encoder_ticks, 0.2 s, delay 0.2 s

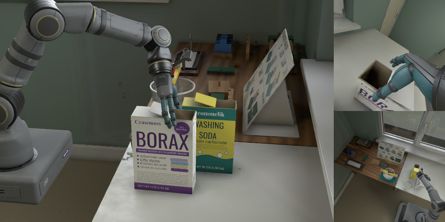R joints -9 25 24 91 130 -81 -36, 506 98 234, 30 -1 -95, -1 -100 0, 81, tips 13 -12 103, 18 92 103, 3 89 106. Torso joints 539. Base. Camera 690 -1123 821, -15 89 -42, 99 16 -1
1944,2330,2322,3088,3526,1126,1638,81,13,-12,103,18,92,103,3,89,106,539,0,0,2048

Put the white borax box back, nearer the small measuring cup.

1946,2316,2325,3066,3535,1103,1612,81,13,-11,104,18,90,104,3,90,106,539,0,0,2048
